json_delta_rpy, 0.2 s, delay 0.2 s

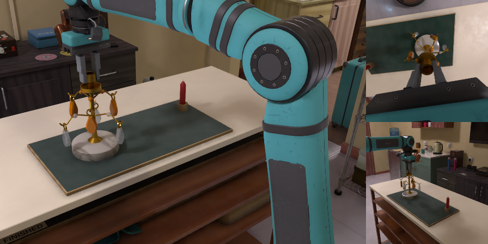R 740 -21 235, -1 0 -100, 11 99 0, 28. Camera -57 567 615, 56 -69 -47, -77 -64 3

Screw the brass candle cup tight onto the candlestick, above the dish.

{"arm": {"position": {"x": -0.3, "y": -0.4, "z": -2.5}, "rotation": {"roll": -0.1, "pitch": -0.3, "yaw": -8.3}, "grip": 0.21}}
